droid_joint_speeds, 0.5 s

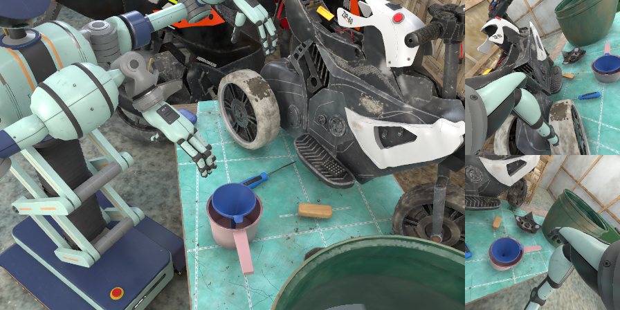R joints 108 18 -84 98 -108 91 -104, 549 14 314, 0 0 -100, 100 5 0, 96, tips 15 -34 108, 21 127 109, 4 127 111, -13 127 107. L joints 88 79 -45 110 85 -98 27, 452 432 375, 0 0 -100, -100 0 0, 96, tips 15 12 123, 21 -106 124, 4 -106 125, -13 -107 122. Torso joints 197. Camera 1019 -465 931, -42 60 -68, 81 58 1

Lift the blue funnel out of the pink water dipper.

[-0.24, -0.35, -0.17, -0.46, -0.22, -0.33, -0.16, 0.00, 0.000, 0.019, 0.013, 0.000, -0.012, 0.006, 0.000, -0.008, 0.004, 0.000, -0.009, 0.008, 0.00, 0.00, 0.00, 0.00, 0.00, 0.00, 0.00, 0.00, 0.000, 0.000, 0.000, 0.000, 0.000, 0.000, 0.000, 0.000, 0.000, 0.000, 0.000, 0.000, 0.000]
